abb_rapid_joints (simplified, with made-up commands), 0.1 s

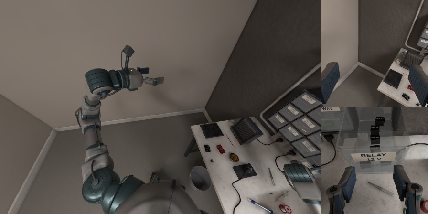R joints -6 74 10 114 -156 85 78, 449 -630 256, 44 -68 -58, -85 -53 -3, 56. L joints 88 53 -25 125 -102 83 40, 440 196 643, 82 -51 -26, -51 -86 7, 96. Torso joints 406. Base. Camera 72 29 906, 60 23 -76, 36 -93 0
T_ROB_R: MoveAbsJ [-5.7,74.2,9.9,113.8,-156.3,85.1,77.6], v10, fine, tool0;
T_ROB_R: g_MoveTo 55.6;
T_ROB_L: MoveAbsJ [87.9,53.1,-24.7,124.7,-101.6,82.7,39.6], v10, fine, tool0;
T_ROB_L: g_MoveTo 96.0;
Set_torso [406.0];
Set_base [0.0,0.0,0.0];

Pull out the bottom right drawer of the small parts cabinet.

T_ROB_R: MoveAbsJ [-7.9,73.6,12.4,115.3,-156.4,86.5,77.3], v100, fine, tool0;
T_ROB_R: g_MoveTo 50.0;
T_ROB_L: MoveAbsJ [88.2,53.1,-24.7,124.9,-101.6,82.9,39.9], v20, fine, tool0;
Set_base [0.0,-0.2,0.0];
